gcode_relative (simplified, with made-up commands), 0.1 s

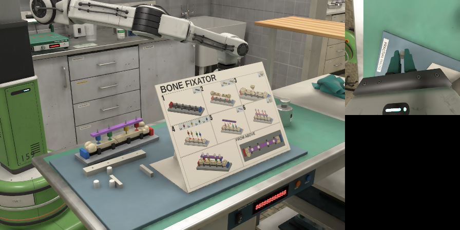R 777 433 77, 1 0 -100, 93 36 1, 14. Base. Camera 1583 -734 599, -63 68 -38, 73 68 0

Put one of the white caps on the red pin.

G91 G1 X-3.8 Y-16.1 Z20.8 A-0.2 B0.2 C3.7 S0.0
